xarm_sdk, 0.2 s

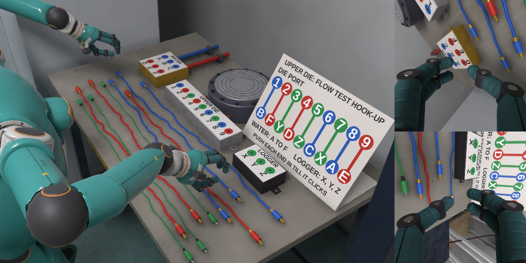R 442 -383 1029, 75 8 -66, 65 10 75, 19, tips 0 -18 146, 12 17 147, -12 17 147. L 466 337 1033, 72 -9 -69, -53 56 -63, 19, tips 0 19 145, 12 -17 147, -12 -17 147. Base. Camera -18 -1030 1830, 40 65 -64, 85 -53 0
right.set_servo_cartesian([441.8, -383.2, 1029.3, 131.1, 1.4, 97.0])
right.set_gripper_position(125)
right.move_thumb(0.0, -18.3, 145.7)
right.move_index(11.5, 17.4, 146.6)
right.move_middle(-11.5, 17.4, 146.6)
left.set_servo_cartesian([465.6, 337.4, 1033.4, -137.4, 20.7, -118.5])
left.set_gripper_position(128)
left.move_thumb(0.0, 18.7, 145.4)
left.move_index(11.5, -17.3, 146.5)
left.move_middle(-11.5, -17.3, 146.5)
base.move(0.0, 0.0, 0.0)

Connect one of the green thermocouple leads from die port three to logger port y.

right.set_servo_cartesian([442.5, -386.7, 1010.0, 141.8, 4.1, 92.5])
right.set_gripper_position(126)
right.move_index(11.5, 17.7, 146.2)
right.move_middle(-11.5, 17.7, 146.2)
left.set_servo_cartesian([455.0, 358.0, 1012.9, -148.2, 13.9, -111.2])
left.move_thumb(0.0, 18.7, 146.0)
left.move_index(11.5, -16.9, 146.4)
left.move_middle(-11.5, -16.9, 146.4)
base.move(0.0, -0.1, 0.0)
